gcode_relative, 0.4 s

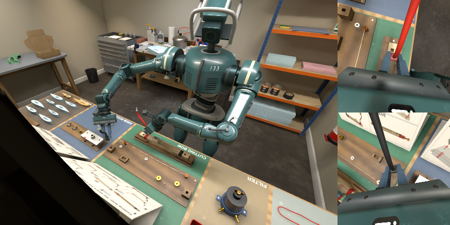R 531 -339 115, 45 40 -80, 67 -74 1, 17. L 349 -208 81, 0 -60 -80, -100 0 0, 17. Base. Camera 857 238 740, -68 -40 -62, -52 86 1

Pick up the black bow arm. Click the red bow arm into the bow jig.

T1 G91 G1 X0.0 Y0.0 Z0.0 A0.0 B0.0 C0.0 S0.0
T2 G91 G1 X0.6 Y-5.7 Z-2.0 A0.0 B0.0 C0.0 S0.0
